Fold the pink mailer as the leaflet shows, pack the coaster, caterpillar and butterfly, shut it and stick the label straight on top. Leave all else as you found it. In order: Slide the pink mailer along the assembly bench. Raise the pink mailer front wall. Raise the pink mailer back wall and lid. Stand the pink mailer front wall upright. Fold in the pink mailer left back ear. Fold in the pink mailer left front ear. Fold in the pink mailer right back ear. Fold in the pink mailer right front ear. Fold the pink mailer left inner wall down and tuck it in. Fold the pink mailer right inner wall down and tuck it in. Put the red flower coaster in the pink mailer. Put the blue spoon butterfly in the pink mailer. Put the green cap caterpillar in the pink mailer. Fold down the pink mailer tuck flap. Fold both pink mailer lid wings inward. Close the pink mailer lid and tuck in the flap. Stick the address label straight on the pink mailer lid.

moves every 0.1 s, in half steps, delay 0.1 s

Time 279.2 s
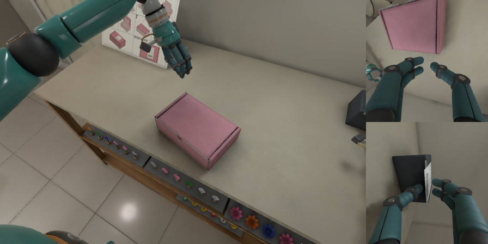C553 R642620334552514584508401512016t500484646i512518647m488517647e564596228 L493596372534591475442541570013t500516646i512486646m488486647e413559346

Rt500506500i500495500m500495500
Rt500506500i500495500m500495500
Rt500506500i500495500m500494500
Ri500494500m500494500
Ri500494500m500494500
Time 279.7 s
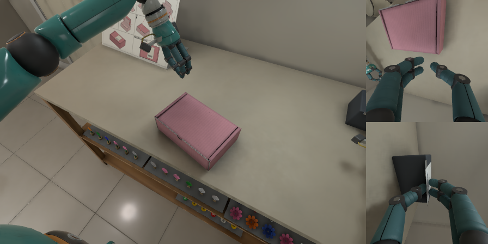C553 R642620334552514584508401512000t500493646i512511647m488510647e564596228 L493596372534591475442541570013t500516646i512486646m488486647e413559346

Ri500497500m500499500
Rt500505498i500497498m500496498
Rt500510495i500495496m500494496
Rt500512494i500492496m500491496
hold
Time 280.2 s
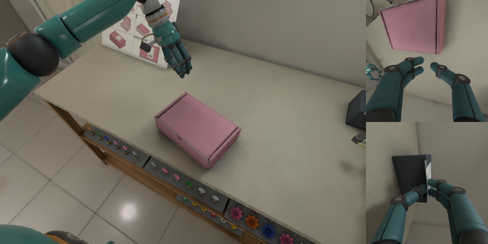C553 R642620334552514584508401512000t500494646i512509646m488508647e564596228 L493596372534591475442541570013t500516646i512486646m488486647e413559346

hold
R491494485
R479484470
R468472456493502504500t500511495i500492497
R465460456485504509500t500510495m500491496
